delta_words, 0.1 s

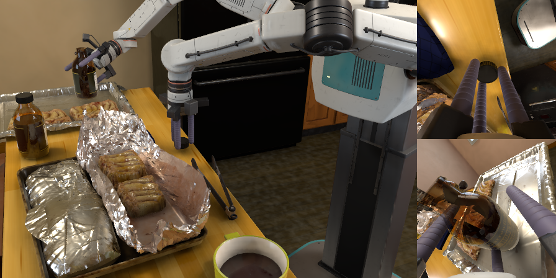R -446 507 1518, -55 29 -78, -83 -15 53, 100. L -73 585 1157, 0 100 0, 97 0 25, 42. Camera 614, 0 45 89, 100 -1 0

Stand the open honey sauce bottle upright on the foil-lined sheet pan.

R up 1 tipaway 0 close 9 L right 0 close 39
